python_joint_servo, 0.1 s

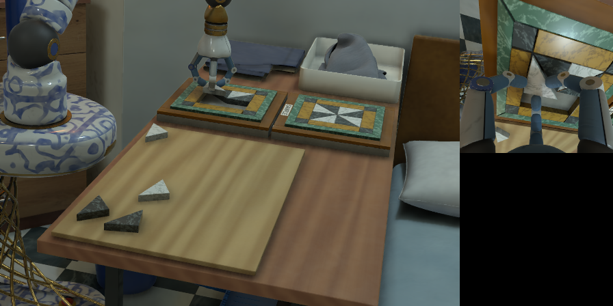R joints -81 43 -45 95 35 58 39, 376 378 55, -1 0 -100, 97 -26 -1, 32, tips 0 -25 133, 21 12 133, -20 11 133. Torso joints 466. Base. Camera 831 -1498 723, -19 90 -40, 97 24 7
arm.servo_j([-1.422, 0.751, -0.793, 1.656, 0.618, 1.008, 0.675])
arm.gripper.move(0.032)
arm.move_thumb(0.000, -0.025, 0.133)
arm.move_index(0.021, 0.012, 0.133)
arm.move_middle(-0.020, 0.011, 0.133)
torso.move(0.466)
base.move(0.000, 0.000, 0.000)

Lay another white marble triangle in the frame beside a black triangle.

arm.servo_j([-1.423, 0.741, -0.791, 1.673, 0.623, 0.987, 0.663])
arm.gripper.move(0.018)
arm.move_thumb(0.000, -0.020, 0.131)
arm.move_index(0.013, 0.008, 0.128)
arm.move_middle(-0.013, 0.008, 0.129)
